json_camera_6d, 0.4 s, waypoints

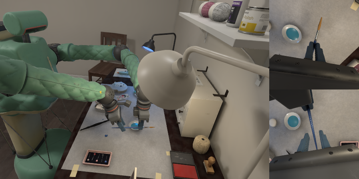R -60 188 835, 36 79 49, 10 49 -86, 32. L 30 190 847, -9 87 49, 10 50 -86, 8. Camera 667, 6 -87 -49
{"right": {"position": [-0.060, 0.188, 0.835], "rotation": [0.929, -0.356, -0.101, 0.095, 0.494, -0.864], "gripper": 0.032}, "left": {"position": [0.030, 0.190, 0.847], "rotation": [0.991, 0.032, 0.129, 0.096, 0.499, -0.862], "gripper": 0.008}}

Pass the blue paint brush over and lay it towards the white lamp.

{"right": {"position": [-0.060, 0.191, 0.837], "rotation": [0.929, -0.355, -0.101, 0.095, 0.495, -0.864], "gripper": 0.000}, "left": {"position": [0.030, 0.190, 0.847], "rotation": [0.991, 0.032, 0.129, 0.096, 0.499, -0.861], "gripper": 0.000}}
